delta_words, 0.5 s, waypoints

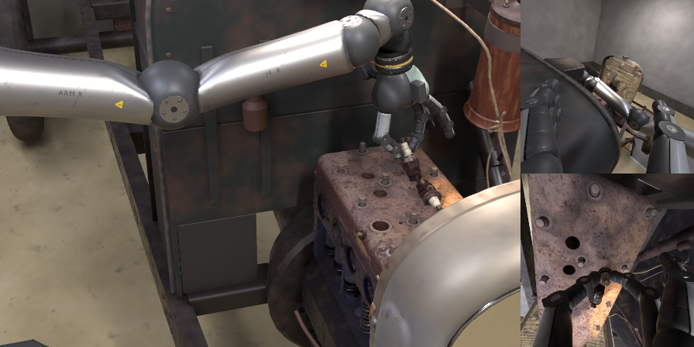R 232 673 1146, 20 98 -1, 80 -15 58, 10, tips 0 -18 144, 23 78 145, 0 10 146, -23 77 145. L -155 298 1313, 73 11 -68, -66 -16 -73, 126, tips 0 76 145, 23 -74 147, 0 -74 147, -23 -74 147. Camera 782, -1 53 85, 100 1 0

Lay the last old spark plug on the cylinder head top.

R left 11 down 17 away 20 tipaway 2 tipleft 1 close 10t500505498i500500500m500493497r500500500
